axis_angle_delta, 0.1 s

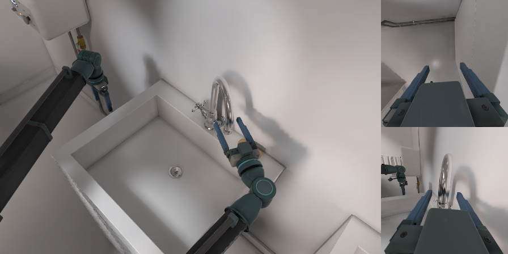R 919 16 334, 49 87 0, 87 -49 0, 64. L 796 571 95, 0 0 -100, 0 -100 0, 80. Camera 422 -273 1048, 45 41 -79, 69 -73 2

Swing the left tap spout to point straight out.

right position: 0.0 0.0 0.2; rotation: 0.48 -0.88 0.00 0.4
left position: 0.0 0.0 0.0; rotation: -0.50 0.86 0.09 0.1
